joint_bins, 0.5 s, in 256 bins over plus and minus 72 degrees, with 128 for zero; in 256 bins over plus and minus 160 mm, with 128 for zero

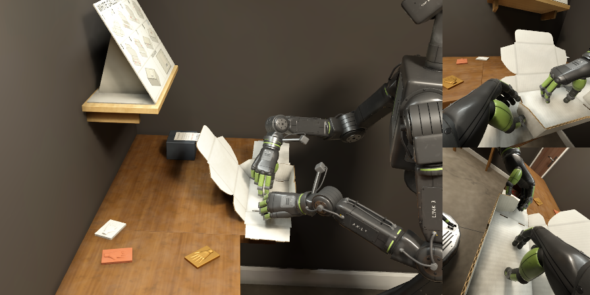R joints 32 23 -41 90 64 -74 -47, 446 -53 817, 1 0 -100, 11 99 0, 50, tips 15 13 125, 24 77 125, 6 78 125, -10 40 66, -22 39 59. L joints -17 15 -15 123 13 -41 47, 393 85 843, 28 -64 -72, -96 -25 -15, 31, tips 15 -24 124, 21 -69 125, 4 -70 126, -12 -70 122, -28 -72 110. Torso joints 458. Base. Camera 205 1295 1593, 26 -87 -42, -95 -30 3

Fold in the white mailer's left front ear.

128 128 128 128 128 128 128 134 127 129 128 128 129 128 128 129 129 128 128 128 128 128 128 132 122 109 127 100 123 141 79 128 128 128 128 128 128 128 128 128 128 128 128 128 128 128 128 128 128 128
